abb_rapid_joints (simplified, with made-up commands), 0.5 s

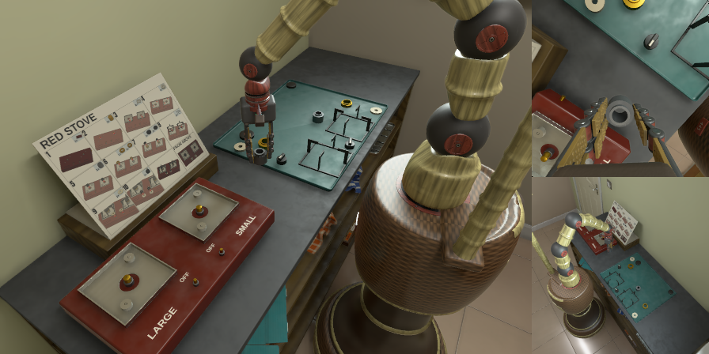R joints 1 4 32 103 -1 41 64, 516 -15 160, -1 -1 -100, -91 -42 1, 41. Torso joints 257. Base. Camera 235 768 816, 24 -70 -67, -95 -31 -2
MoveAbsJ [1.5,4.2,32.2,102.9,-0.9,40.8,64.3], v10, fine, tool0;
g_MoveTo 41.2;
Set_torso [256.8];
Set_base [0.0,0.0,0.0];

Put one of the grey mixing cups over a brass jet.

MoveAbsJ [-11.6,14.1,28.7,90.8,0.0,46.2,76.7], v300, fine, tool0;
g_MoveTo 35.7;
Set_base [0.2,0.1,0.0];
